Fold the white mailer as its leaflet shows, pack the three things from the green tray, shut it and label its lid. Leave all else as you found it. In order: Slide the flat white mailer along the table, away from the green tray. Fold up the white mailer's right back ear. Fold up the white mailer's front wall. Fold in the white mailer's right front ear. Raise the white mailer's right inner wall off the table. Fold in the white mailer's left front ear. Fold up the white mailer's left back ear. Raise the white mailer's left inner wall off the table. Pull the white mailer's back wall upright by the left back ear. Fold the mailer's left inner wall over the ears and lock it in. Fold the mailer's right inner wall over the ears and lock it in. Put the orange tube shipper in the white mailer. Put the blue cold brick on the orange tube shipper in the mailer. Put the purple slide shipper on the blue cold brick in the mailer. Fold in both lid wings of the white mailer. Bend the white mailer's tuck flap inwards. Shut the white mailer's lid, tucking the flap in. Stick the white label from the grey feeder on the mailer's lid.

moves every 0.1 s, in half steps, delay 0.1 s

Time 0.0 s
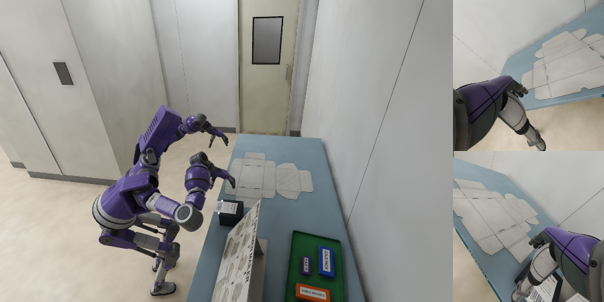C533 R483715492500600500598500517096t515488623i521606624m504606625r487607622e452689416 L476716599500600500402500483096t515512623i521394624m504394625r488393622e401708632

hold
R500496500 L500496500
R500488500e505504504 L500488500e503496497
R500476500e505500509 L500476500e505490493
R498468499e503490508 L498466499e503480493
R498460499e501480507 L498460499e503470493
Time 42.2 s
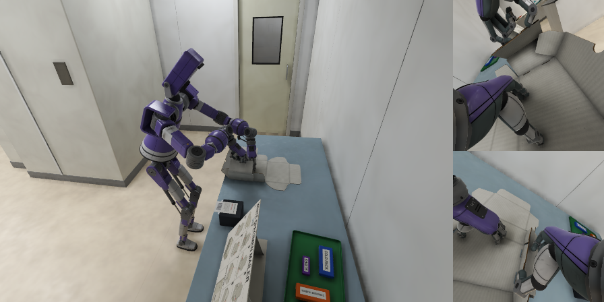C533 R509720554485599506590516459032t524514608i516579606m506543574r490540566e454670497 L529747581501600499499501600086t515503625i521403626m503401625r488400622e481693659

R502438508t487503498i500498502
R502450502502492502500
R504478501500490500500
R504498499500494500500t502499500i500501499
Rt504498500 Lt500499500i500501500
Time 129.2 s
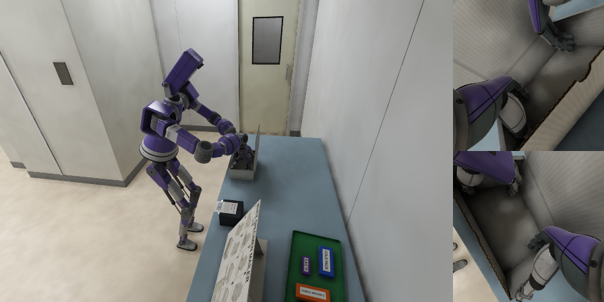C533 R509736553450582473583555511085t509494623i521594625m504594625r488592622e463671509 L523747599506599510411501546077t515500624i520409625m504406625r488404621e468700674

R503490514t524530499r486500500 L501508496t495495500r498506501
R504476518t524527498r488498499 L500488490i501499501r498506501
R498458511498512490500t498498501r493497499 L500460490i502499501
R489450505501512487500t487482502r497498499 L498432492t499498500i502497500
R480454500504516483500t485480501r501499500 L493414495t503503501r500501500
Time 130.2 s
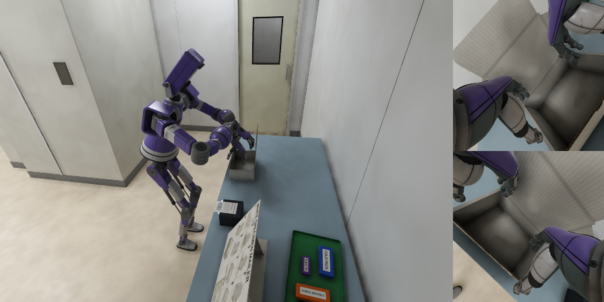C533 R504718557466593488594534493080t515499625i521594625m504594625r482594622e459667500 L521716598508599511411502545079t515500624i521406625m504406625r487407622e476693673

R485452497508508482500r504500500 L516426562497506503500
R489450494505504487500r503500500 L519430578497506503500
R490448490504500489500 L521432586497508503500
R488446484504498489500 L523434589497508503500
R489444476504498489500 L525440585497508503500
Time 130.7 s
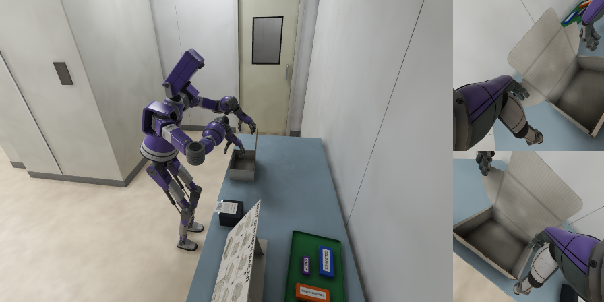C533 R501704556480598496598520490080t515499625i521594625m504594625r488595622e454662493 L526697616506599508414501550080t515501624i521406625m504406625r488405621e476682686

R487442468504496489500 L526442580498506502500
R486444462504494491500 L526446574498506502500
R484440456504492491500 L532446573500506502500
R483438450504492491500 L540448571500508502500
R484436446504490491500 L544448570500508502500
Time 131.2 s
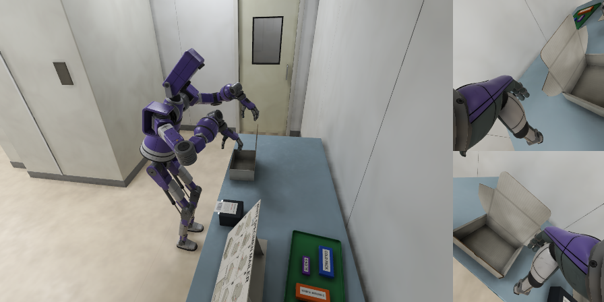C533 R497687545491600499599509496080t515499625i521594625m504594625r488595622e441654482 L534680638505600506417501556080t515501624i521406625m504406625r488405621e471668699

R485434440503488493500e428462458 L550450571500506502500
R484434436503486493500 L555452572500506502500
R483430430501484494500 L560454571500508500500
R482430428501482494500 L562456570500508500500
R483426424501478496500 L567458571500508500500
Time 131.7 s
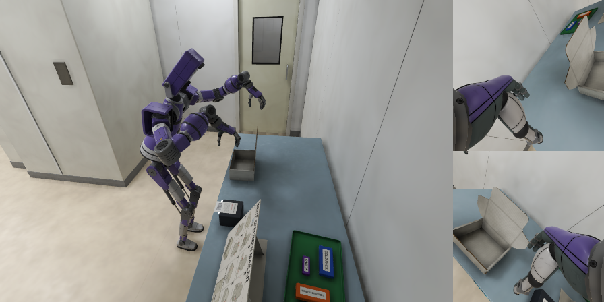C533 R493669528498600500600502510080t515499625i521594625m504594625r488595622e421646473 L549667657504600505422500562080t515501624i521406625m504406625r488405621e476661698

R483426422499476496500 L569462573502508500500
R487444439500482498500 L555474554502506500500
R494474471 L526488527
R499496494500498500500
hold
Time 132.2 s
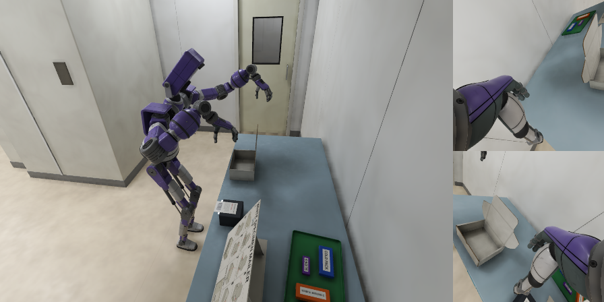C533 R490657516500600500598500522080t515499625i521594625m504594625r488595622e412643472 L559661668504600505424500565080t515501624i521406625m504406625r488405621e482655693

hold
hold
hold
L498500500
hold
hold
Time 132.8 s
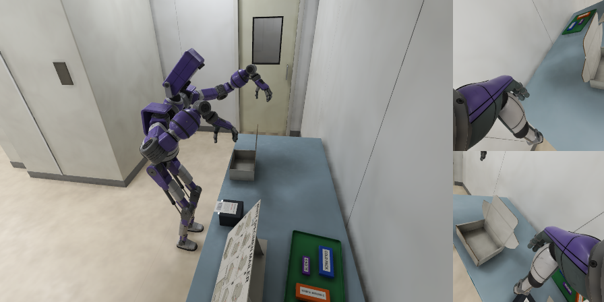C533 R490657516500600500598500522080t515499625i521594625m504594625r488595622e412643472 L559661668504600505424500565080t515501624i521406625m504406625r488405621e482655693

R500502500
hold
Le497494505
L500500498e491482514
Le486474521
Le484470522
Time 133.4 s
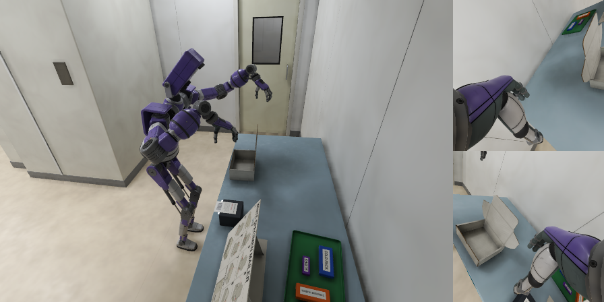C533 R490658517500600500598500522080t515499625i521594625m504594625r488595622e412643472 L559661667504600505424500565080t515501624i521406625m504406625r488405621e481653695

Le484468520
Le483468518
Le487470515
Le488472513
Le490472510
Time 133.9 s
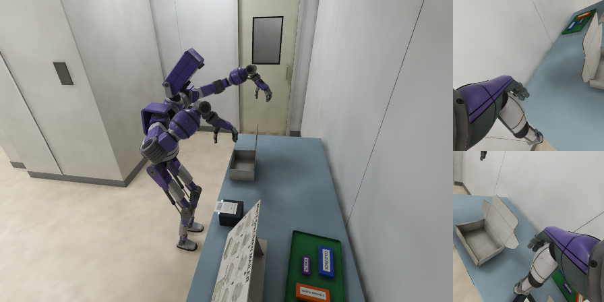C533 R490658516500600500598500522080t515499625i521594625m504594625r488595622e412643472 L559661667504600506424499565080t515501624i521406625m504406625r488405621e476644700

Le488470511
Le490472508
Le491476506
hold
hold
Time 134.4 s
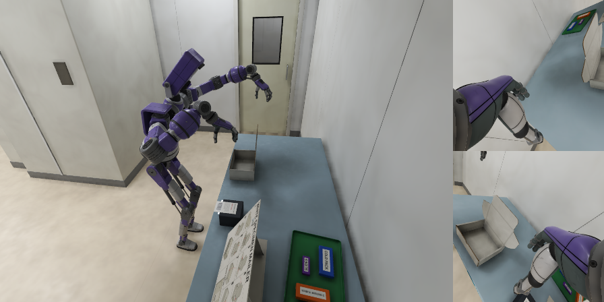C533 R490657517500600500598500522080t515499625i521594625m504594625r488595622e412643472 L559661667504600505424500565080t515501624i521406625m504406625r488405621e474638702

hold
hold
hold
B502498497
B504495492
B507491487
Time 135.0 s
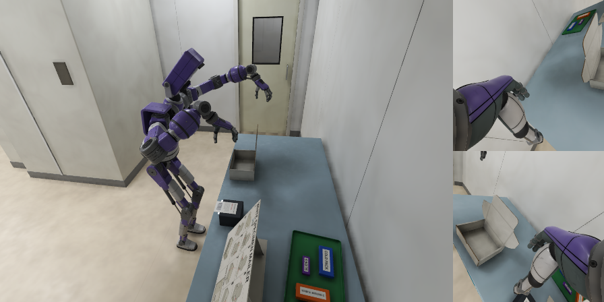C533 R490657516500600500598500522080t515499625i521594625m504594625r488595622e412643471 L559661667504600505424500565080t515501624i521406625m504406625r488405621e474638701

B511487481
B514483475
B517479470
B520475465
B522472460
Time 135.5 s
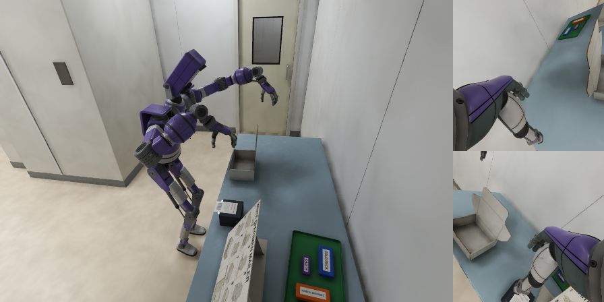C533 R487657499500600500599500513080t515499625i521594625m504594625r488595622e405643459 L569661643505600505430500572080t515501624i521406625m504406625r488405621e490638682

B524470456
B526467452
L500500500 B527465450
B529462446
B530461444
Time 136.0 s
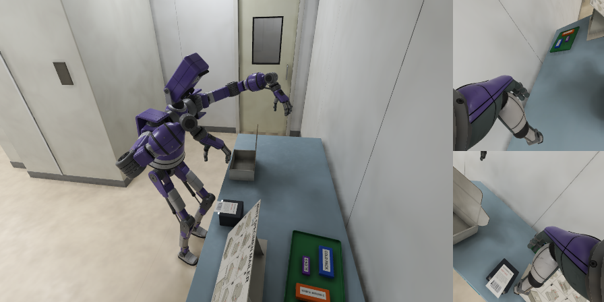C533 R479658470500600500600500498080t515499625i521594625m504594625r488595622e393643444 L582661600505600504442500581080t515501624i521406625m504406625r488405621e507638653

B531460443
B532459441
B533457439
B532458440
B532458440
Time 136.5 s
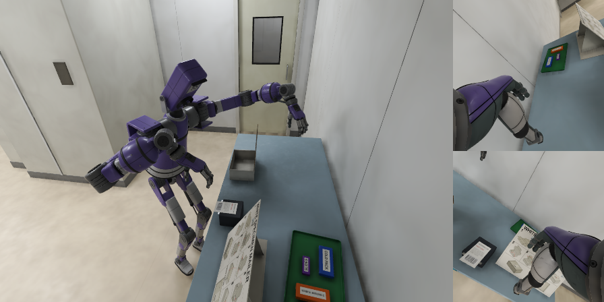C533 R458658427500600500597500475080t515499625i521594625m504594625r488595622e366643421 L588661530506600503462500593080t515501624i521406625m504406625r488405621e529638594

B531458441
B531460443
B530460443
B529463447
B527465450
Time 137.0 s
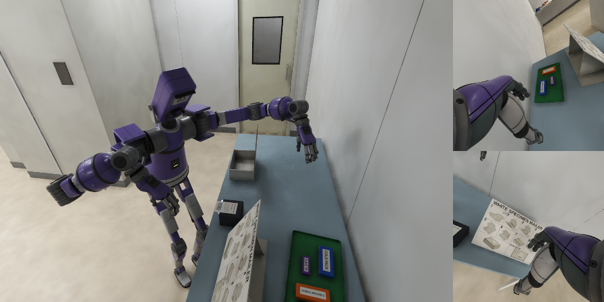C533 R433658397500600500590500457080t515499625i521594625m504594625r488595622e344643410 L581661473506600502480500598080t515501624i521406625m504406625r488405621e535638553

B525468453
B523470456
B521474462
B519477466
B516480472
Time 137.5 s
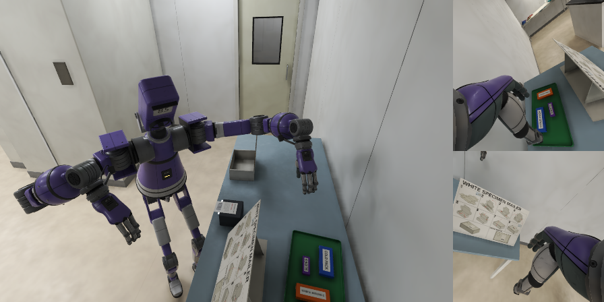C533 R406658374500600500581500442080t515499625i521594625m504594625r488595622e319643402 L564661423507600501498499600080t515501624i521406625m504406625r488405621e533638506

B514484476
B510488482
B507492488
B504495494
hold
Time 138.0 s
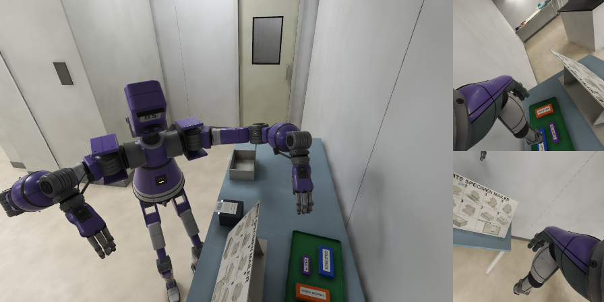C533 R394658366500600500577500436080t515499625i521594625m504594625r488595622e311643400 L556661404507600500505499600080t515501624i521406625m504406625r488405621e531638493

hold
hold
hold
hold
hold
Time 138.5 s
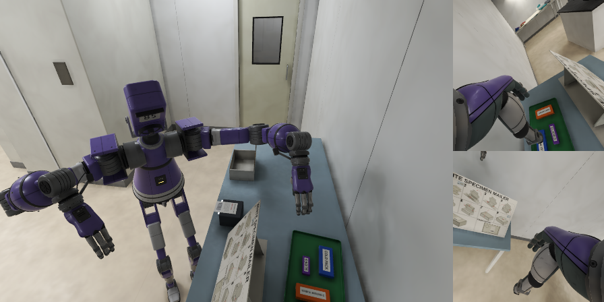C533 R394658366500600500577500436080t515499625i521594625m504594625r488595622e311643400 L556661404507600500505500600080t515501624i521406625m504406625r488405621e531638492

R500508500e502512496 L500510500e502514496
R501522498502500501500e504528491 L501524498502500501500e504536491
R501536498e509546486 L501538498e506554487
R501540498e507554486 L501542498e507562490
R500546500500500500500e505560489 L500546500500500500500e506568492
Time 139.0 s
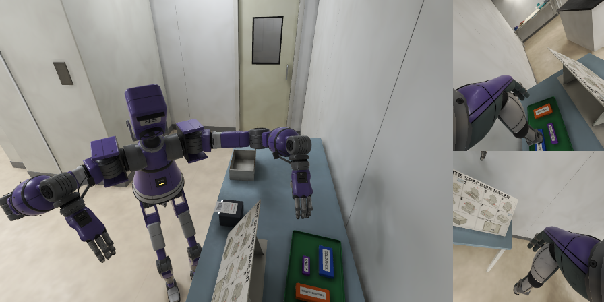C533 R394662365499600501577501436080t515499625i521594625m504594625r488595622e312648398 L556666403506600501505499600080t515501624i521406625m504406625r488405621e532645490

R499550502e502558492 L499552502e505566494
R500542500e501548494 L502540501e504554495
R500538500e503544493 L502536501e504550495
R500536500e503544493 L500534500e504548495
R500536500e504546491 L498536499e504550495
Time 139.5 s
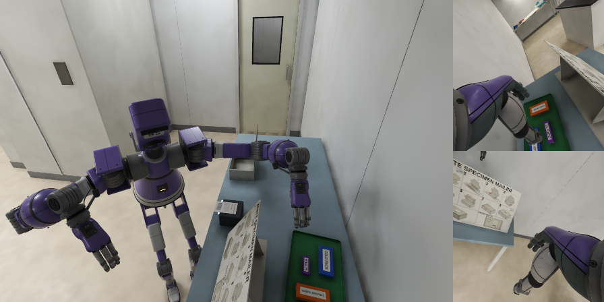C533 R394675365499600501577501436080t515499625i521594625m504594625r488595622e313664396 L556679403506600501505499600080t515501624i521406625m504406625r488405621e533663489

R500542500e503550493 L500542500e504556495
R499544502e503554493 L500544500e503558495
R499540502e503548495 L500540500e503552495
R500540500e503546495 L500538500e502550496
R500542500e502546496 L500540500e502552496
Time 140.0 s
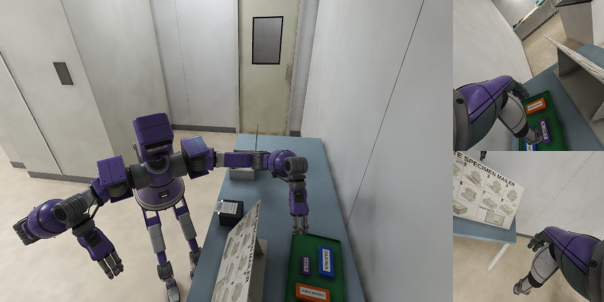C533 R394685366499600501577501436080t515499625i521594625m504594625r488595622e313675395 L556689403506600501505499600080t515501624i521406625m504406625r488405621e534674488

R500538500e503542495 L500536500e502546496
R500540500e502544496 L500540500e502548496
R500538500e502542496 L500538500e501546498
R500534500e502538496 L500536500e501544498
R500534500e502538496 L500534500498500499500e503542499
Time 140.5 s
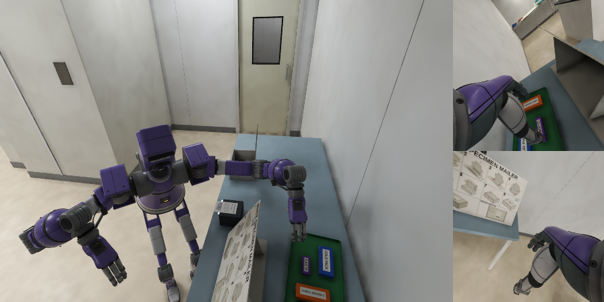C533 R394695366499600501577501436080t515499625i521594625m504594625r488595622e313686394 L556699403506600501505499600080t515501624i521406625m504406625r488405621e535687487

R500536500e499540497 L500536500e502546496
R500538500498500499500e499540497 L500536500e502546496
R500540500e502544496 L500538500e503550493
R500536500e507548490 L499536502e502552490
R500528500e508542488 L500528500e502546487
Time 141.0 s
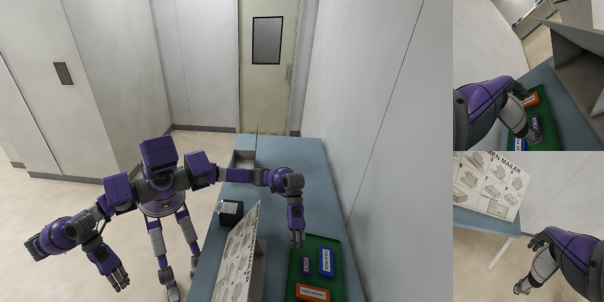C533 R394705366500600500577500436080t515499625i521594625m504594625r488595622e313697393 L556708403507600500505499600080t515501624i521406625m504406625r488405621e535698486

R500516500e506528492 L500516500e501532489
Re504512495 Le499514493
R499500502
hold
L500502500
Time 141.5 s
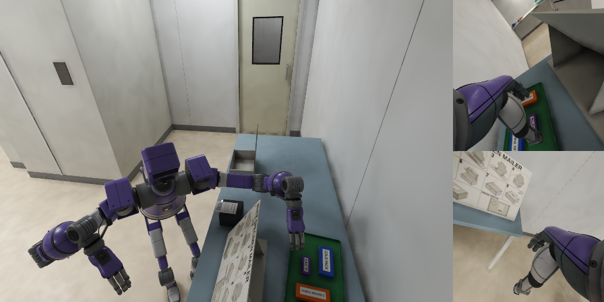C533 R394708366500600500577500436080t515499625i521594625m504594625r488595622e315703391 L556712404507600500505500600080t515501624i521406625m504406625r488405621e535705484

hold
L504508491499502497500i500499500r500499500
L518526467498506490500
L529544443498510486500
L532550429497514483500
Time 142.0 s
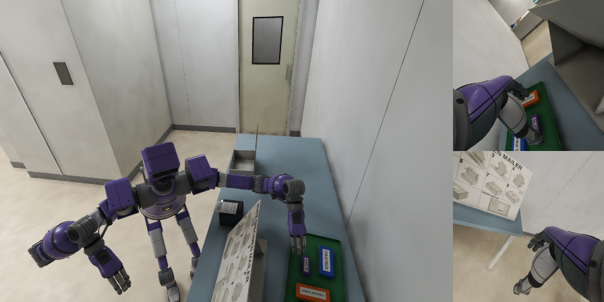C533 R394708366500600500577500436080t515499625i521594625m504594625r488595622e315703391 L558715399511599499508500600080t515501624i521405625m504406625r488405621e535706482

L530548428497514483500
L527544429497512483500
L525544428497512483500
L520538430496512485500
L516536428496512485500
